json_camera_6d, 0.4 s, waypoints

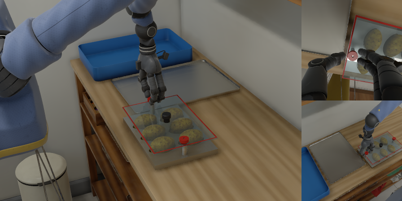R 2 -17 1870, 7 88 48, 49 38 -78, 34, tips 0 -29 177, 15 27 178, -15 27 178. Base. Camera 958, -6 -88 -47
{"arm": {"position": [0.002, -0.017, 1.870], "rotation": [0.867, -0.288, 0.407, 0.494, 0.384, -0.780], "gripper": 0.034, "thumb": [0.000, -0.029, 0.177], "index": [0.015, 0.027, 0.178], "middle": [-0.015, 0.027, 0.178]}, "base": [0.000, 0.000, 0.000]}

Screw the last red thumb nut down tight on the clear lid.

{"arm": {"position": [0.001, -0.016, 1.869], "rotation": [0.266, -0.477, 0.837, 0.961, 0.069, -0.267], "gripper": 0.035, "thumb": [0.000, -0.030, 0.177], "index": [0.015, 0.027, 0.178], "middle": [-0.015, 0.028, 0.178]}, "base": [0.000, 0.000, 0.000]}
